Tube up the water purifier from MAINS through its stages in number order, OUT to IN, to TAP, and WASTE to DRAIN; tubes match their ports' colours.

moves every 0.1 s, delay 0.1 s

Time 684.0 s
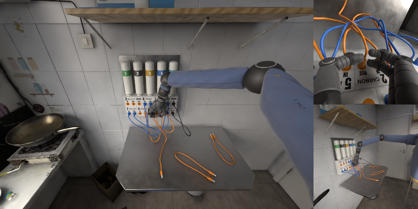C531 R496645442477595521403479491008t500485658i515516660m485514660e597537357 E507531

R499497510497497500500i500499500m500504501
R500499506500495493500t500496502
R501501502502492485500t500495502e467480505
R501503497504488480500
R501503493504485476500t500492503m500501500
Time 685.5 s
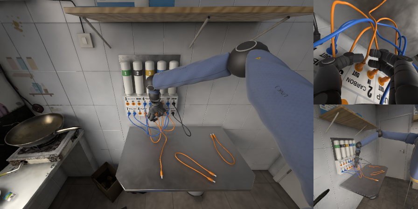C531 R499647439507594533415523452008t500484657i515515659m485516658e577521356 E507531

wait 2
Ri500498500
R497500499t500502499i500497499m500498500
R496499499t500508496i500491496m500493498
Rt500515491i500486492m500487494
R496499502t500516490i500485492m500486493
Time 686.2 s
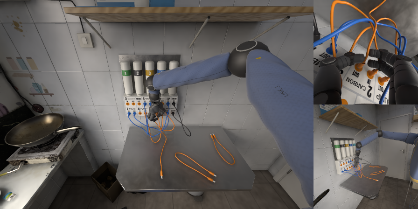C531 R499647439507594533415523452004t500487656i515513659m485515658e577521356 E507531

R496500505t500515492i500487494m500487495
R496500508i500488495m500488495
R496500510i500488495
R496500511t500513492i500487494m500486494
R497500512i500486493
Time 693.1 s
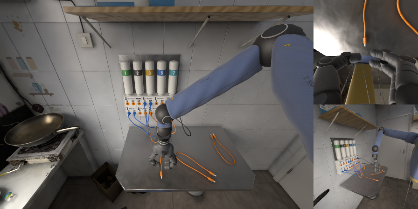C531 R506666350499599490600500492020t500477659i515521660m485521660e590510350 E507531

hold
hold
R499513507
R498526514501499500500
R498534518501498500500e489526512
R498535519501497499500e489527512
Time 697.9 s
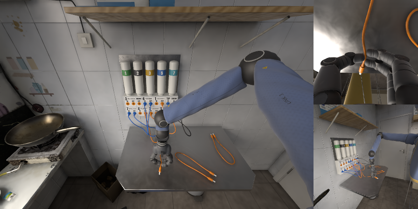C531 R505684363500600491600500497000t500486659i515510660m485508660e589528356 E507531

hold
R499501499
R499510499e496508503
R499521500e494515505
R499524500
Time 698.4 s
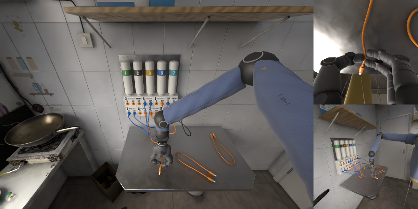C531 R505686363500600491600500497000t500486659i515510660m485508660e588530357 E507531

R499522499
R499515499
R500508499
Rt500502498i500500499m500500498
R499500499t500496499i500507500m500507499
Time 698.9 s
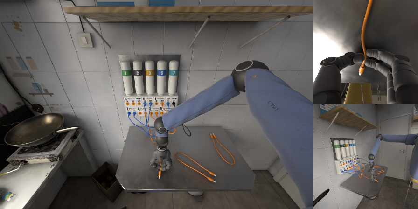C531 R505696363500600491600500497000t500486659i515510659m485508660e586537358 E507531

Rt500492500i500510501m500511500
Rt500492500i500510501m500511500
Rt500494501i500509502m500507500
Ri500508502m500503500
Rt500498501
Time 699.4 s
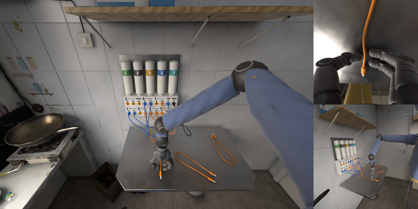C531 R505696363500600491600500497018t500478658i515518659m485520660e586537358 E507531

Ri500505502
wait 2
Ri500503502
Rt500501500i500503503
hold
Rt500502499i500501501m500499500
Rt500501500i500500501m500500501
Ri500499501
R499500498
R498499494i500500502
R498498491m500500499
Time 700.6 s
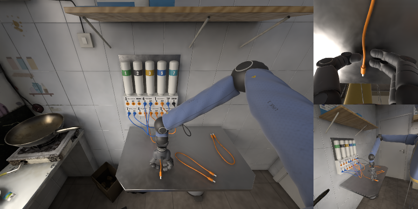C531 R505696363500600492600500497020t500478659i515520659m485521661e586537358 E507531

R499499493
R499499497
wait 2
R499501499i500501501
Rt500504500i500496500m500496500
R499501499t500505500i500495500m500495500
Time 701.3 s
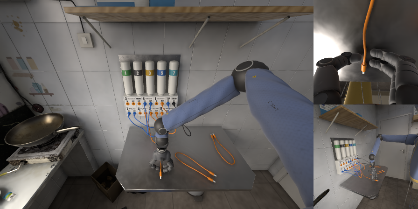C531 R505696361500600491600500497019t500478659i515520660m485521660e586537358 E507531

hold
Rt500504500i500496501m500495500
Rt500503500i500496501m500495500
Rt500503500i500496501m500495500
Rt500504500i500496501m500495500
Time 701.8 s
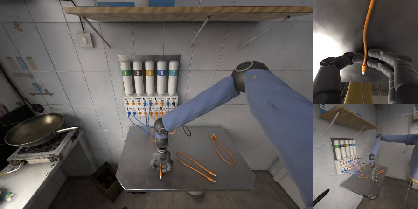C531 R505696361500600492600500497006t500484659i515513659m485514660e586537358 E507531

Rt500504500i500496501m500495500
Rt500505500i500496501m500501500
Rt500500499i500495500
Rt500501498i500499499m500498499
Rt500503498i500498499m500495499
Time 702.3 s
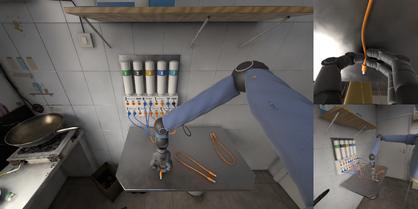C531 R505695361500600492600500497002t500486660i515510660m485512661e586537359 E507531

R499500499t500505497i500498498m500494498
R499496499i500497499
R499490499
R499482499
R499478499
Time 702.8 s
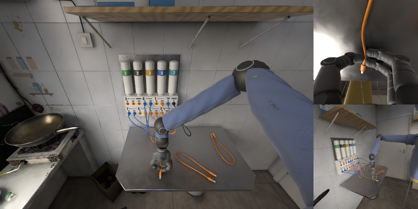C531 R505694361500600491600500497001t500486659i515510660m485510660e587536358 E507531

R499476499
R499477499e501484496
R499486499
hold
hold
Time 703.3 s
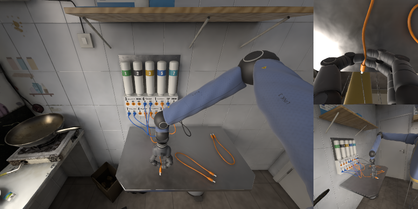C531 R505684361500600492600500497001t500486659i515510660m485509660e588528356 E507531

hold
R499498499
R499496499
R499482499
R499465499500501500500
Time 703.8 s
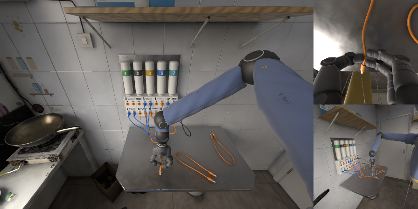C531 R505684361500600491600500497001t500486659i515510660m485509660e589528356 E507531

R499448499500506499500e510466487
R499439499500512499500e512461483
R497438500499522499500e516466482
R497441501499532498500e518472483
R494447505498537498500e515481487
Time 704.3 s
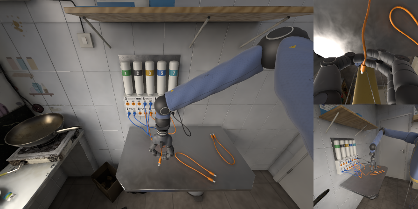C531 R505654361498600492596499472001t500486659i515510660m485509660e597507347 E507531

R490450509498538498500e510485490
R485453513498539499500e505488492
R481456515498539499500e501490495
R478459518498539499500e496493498
R475461520498538499500
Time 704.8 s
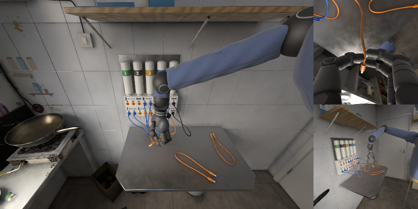C531 R499631366495599491561496421001t500486659i515510660m485509660e599501343 E507531

R472465523499538500500
R470469525499538500500
R468476528500538501500
R465483530500538501500e478507510
R463490531500538501500
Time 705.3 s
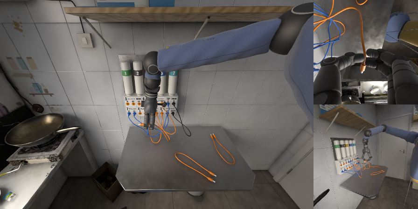C531 R485614380489599494494493400001t500486659i515510660m485509660e593500345 E507531

R462493532500538502500
R462496532500538502500
R463498531500538502500
R462498532501538503500e468514511
R462498532502538503500
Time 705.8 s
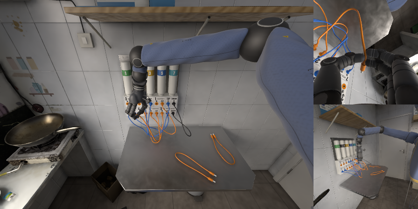C531 R465610397484599501431490428001t500486659i515510660m485509660e577507351 E507531

R460500536502537502500
R460504539501534502500
R463510542500525502500
R470514543500515501500
R481517535501507501500
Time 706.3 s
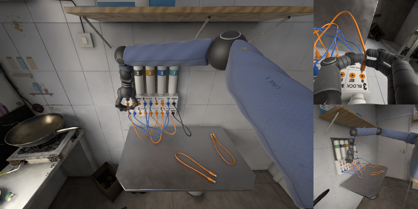C531 R446612418485598510403487482001t500486659i515510660m485509660e554516356 E507531

R491516525
R497511516
R499507510501499500500
R499503505
hold
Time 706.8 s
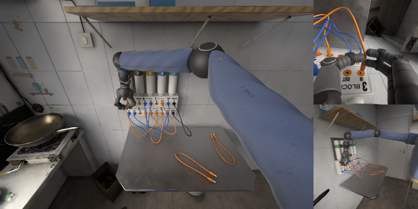C531 R440620431485598511402486488001t500486659i515510660m485509660e542523357 E507531

hold
hold
hold
hold
R500500501
R500502504e494502500
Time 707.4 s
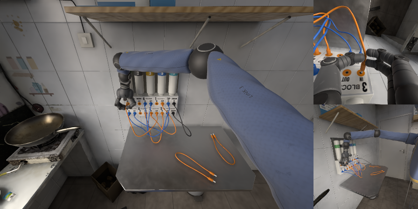C531 R440620431485598511402486488001t500486659i515510660m485509660e542523358 E507531

R500503505
R500502505
hold
hold
hold
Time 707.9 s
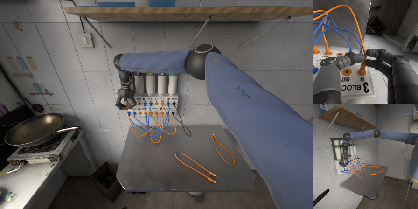C531 R441622434485598511402486488001t500486659i515510660m485509660e540524358 E507531

hold
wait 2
R499500500
hold
R498500500
R499501501
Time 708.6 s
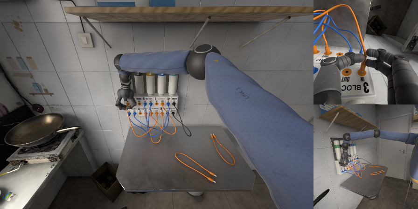C531 R440622434485598511402486488001t500486659i515510660m485509660e540524358 E507531

R499501502
R499501502
R499501502
R499501502
R500499503
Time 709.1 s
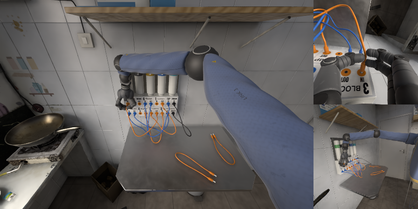C531 R440623436485598511402486488001t500486659i515510660m485509660e539525358 E507531

hold
R501498503
R501498502
hold
hold
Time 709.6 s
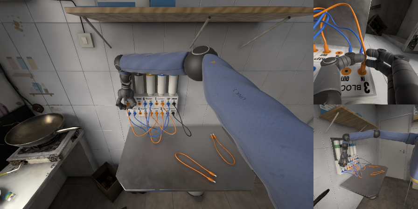C531 R440623437485598511402486488001t500486659i515510660m485509660e538525358 E507531

hold
R500500502
R500501503
R500499504
R500496505
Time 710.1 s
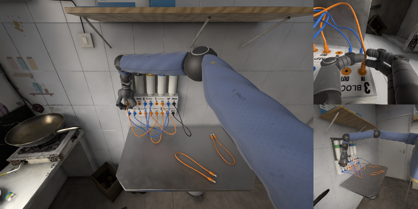C531 R440624437485598511402486487001t500487658i515510660m485509660e538525358 E507531

R500497506
R501500506
R501501506
R501499507i500498499m500497499
R501498505t500501499i500500499m500499499
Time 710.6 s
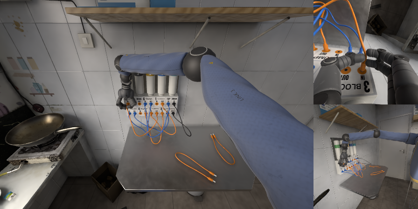C531 R440624439485598511402486487000t500487658i515509660m485510660e537526358 E507531

R502499502501500499500t500498500i500504500m500503500
R503499500505498494500t500495500i500506500m500505500
R503499498509495489500t500495501i500505500m500505500
R501498494511491485500m500504500
R500498492512487483500
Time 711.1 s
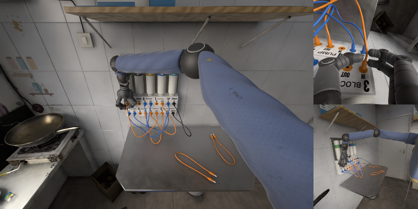C531 R441624438494598520402498481010t500483658i515516660m485516660e534522356 E507531

R501498494509483484500m500501500
R502499498505481486500m500499500e476488490
R503499501503483489500t500501500
R501500500501487493500t500501500i500499500
R501499500500493497500
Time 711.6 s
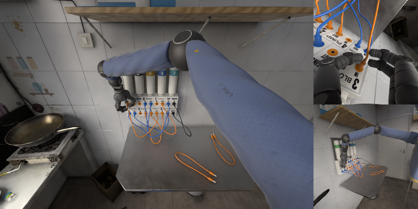C531 R442623438509594532415524454012t500482659i515517660m485516660e523514351 E507531

hold
hold
R499499499t500504500i500495500m500496500
R497499500t500505500m500495500
R498499503i500495500m500495500
R499499506t500504500i500494500m500495500
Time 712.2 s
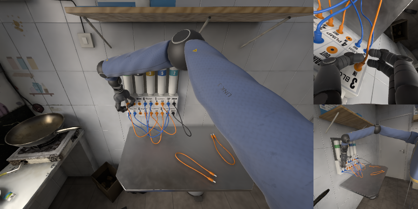C531 R442624438509594532417525451006t500486659i515515660m485513660e521514351 E507531

R500499507t500504500i500499500m500495500
R500499508t500498500m500495500
R500499509t500502498i500495498m500497498
R500500510t500509494i500488494m500491494
R501500511t500516489i500482490m500485490
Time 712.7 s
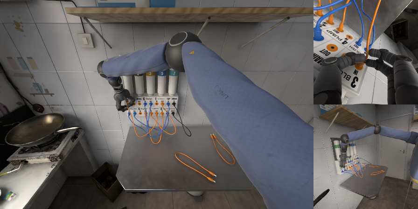C531 R442623441509594532417525451001t500488657i515515661m485510661e520515352 E507531

R501500509t500517489i500482490m500483490
R502500509i500485492
R502500509
hold
hold
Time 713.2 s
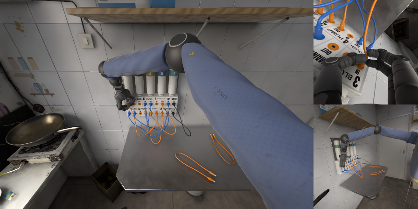C531 R442623443509594533417525450000t500492656i515510658m485511660e520516353 E507531

R501500502
R500499497
R500499496t500509494i500491495m500488493
Rt500496500i500502499m500501498
Rt500488502i500509501m500509500
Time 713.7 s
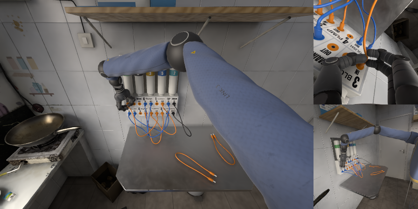C531 R442624441509594533417525451000t500491656i515510659m485511660e521515351 E507531

Rt500487503i500510502m500511501
Rt500489503i500508502
Rt500496501i500505501m500504501
Rm500501500
R500496497t500501500i500500499
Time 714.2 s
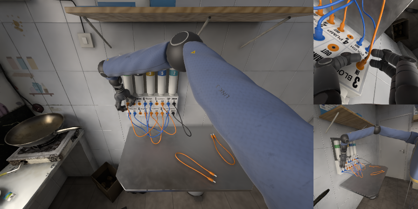C531 R442623440509594532417525451022t500477659i515522661m485521660e521515351 E507531

R500485488i500498499
R501474477
R507468463e519471493
R516471453500499500500i500499500e531468493
R531479451499495500500
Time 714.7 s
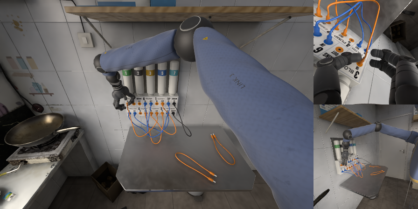C531 R444613429509594533417526451020t500478659i515521660m485521660e526506349 E507531

R544489456498489500500e564475497
R550496463497480500500e572475493
R550500468496474500500e574482492
R550501470496469500500e580490491
R549501471495466500500e581496489
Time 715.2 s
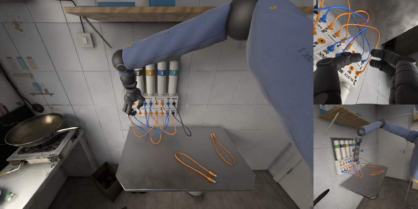C531 R466609409499595533437524426020t500478659i515521660m485521660e559491345 E507531

R550501471495463500500e578500486
R550502472495462499500e576501482
R549502472495463499500e566503480
R548502472496463498500e559503479
R548502472496462498500e553501477
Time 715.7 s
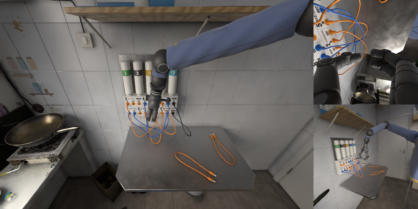C531 R492610394482596520497519402020t500478659i515521660m485521660e598488336 E507531

R547502472496462498500e545499477
R547504473496462497500e538498478
R547507473497463497500e530497480
R546513473498462497500
R544518475498463496500
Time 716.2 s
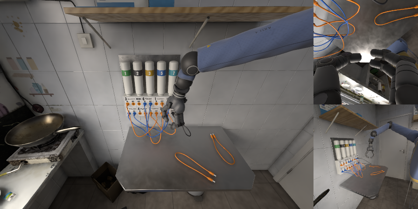C531 R518613379479598501562514422020t500478659i515521660m485521660e620486323 E507531

R542524476499463496500
R539529477499463496500e513513499
R537532477500462496500e517524504
R537533477500463496500e522532506
R537533477501463496500e519528505
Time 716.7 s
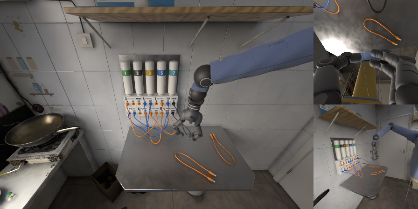C531 R540628367489599490598509480020t500478659i515521660m485521660e630491319 E507531

R537534477502463496500e520529503
R536533477502462496500e523533501
R535533477502463497500e526537498
R537534476503465497500e526531493
R540536474503467498500e525525488
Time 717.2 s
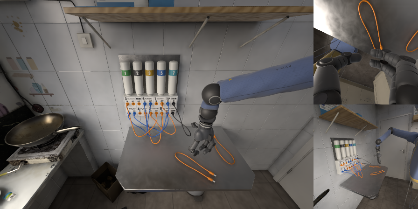C531 R560647355501599490588504547020t500478659i515521660m485521660e643507319 E507531

R541537474502474498500e529521483
R540536475502484499500e530524480
R532529479501492499500e531530480
R524521484e529534481
R513511492e518525488
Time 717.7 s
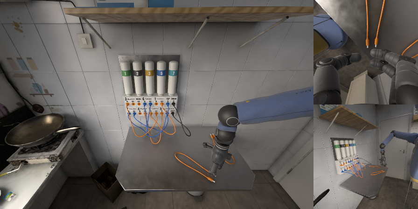C531 R581665343506600494567500574020t500478659i515521660m485521660e658521311 E507531

hold
R498499499
hold
hold
hold
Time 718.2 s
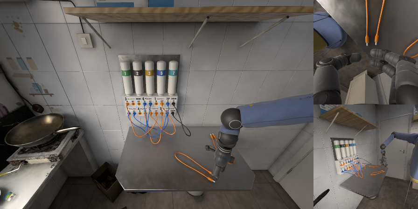C531 R583667341507600494568500574020t500478659i515521660m485521660e662526308 E507531

R493511505500498500500e501523507
R486524509500496500500e496535517
R483533511500495500500
R482533512501495500500
R482534510501495500500
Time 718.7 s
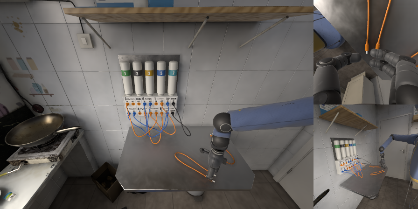C531 R578679345507600494563500577020t500478659i515521660m485521660e659536315 E507531

R485533509501496501500
R491529505e492521511
R496523501501499500500
R498516500
R499510499
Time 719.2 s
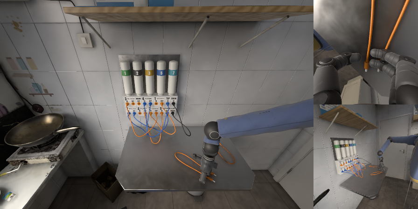C531 R573694348507600495559500581020t500478659i515521660m485521660e652547324 E507531

R499505499
Rm500500501
hold
hold
Ri500501502
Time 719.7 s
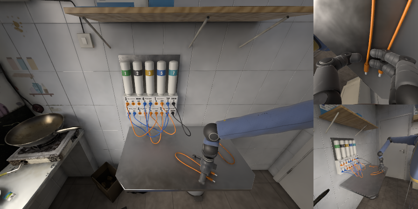C531 R573696349507600496559499581019t500478658i515520659m485520660e652549325 E507531

hold
R500500498t500499500
Rt500505500i500496501m500495500
hold
R499500498i500496501m500495500
Rt500503500i500496501m500495500
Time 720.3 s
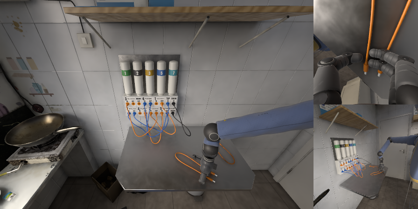C531 R573696349507600496559499581012t500482659i515517659m485517660e652549325 E507531

Rt500503500i500496501m500495500
Rt500503500i500496501m500495500
Rt500504500i500496501m500495500
Rt500504500i500496501m500495500
R499500499t500505500i500495501m500501500
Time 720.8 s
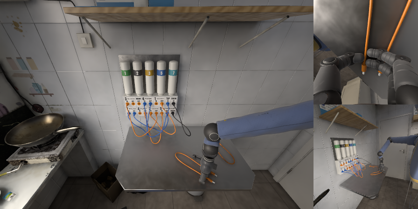C531 R573696349507600496559499580003t500486659i515512660m485510660e652549325 E507531

Rt500500499i500495500m500501499
Rt500501499i500499500m500498499
Rt500503497i500498498m500495498
Rt500505497i500498498m500494498
hold
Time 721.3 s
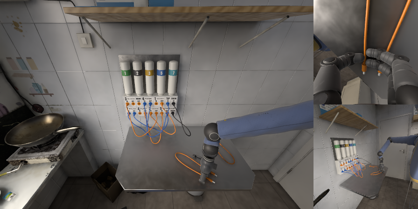C531 R573696349507600496559500580002t500486659i515510660m485510660e652549325 E507531

R499497498i500497499
R499492498
R499486499
R499480499
R499476499
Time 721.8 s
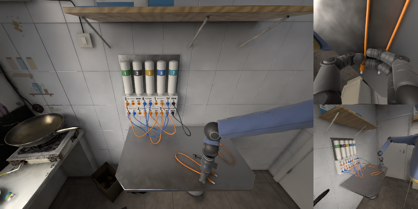C531 R573693349507600495559500580001t500486659i515510660m485508660e652547324 E507531

R499474499e505483493
R499480499e503487495
hold
hold
hold
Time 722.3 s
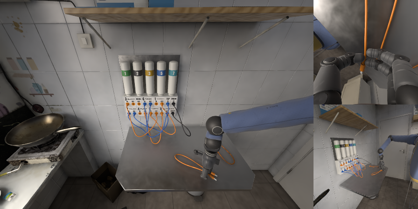C531 R573684349507600495559500580001t500486659i515511660m485508660e654541322 E507531

hold
R499498499
R498489500500501500500
R496472501500503500500
R488458503500508499500
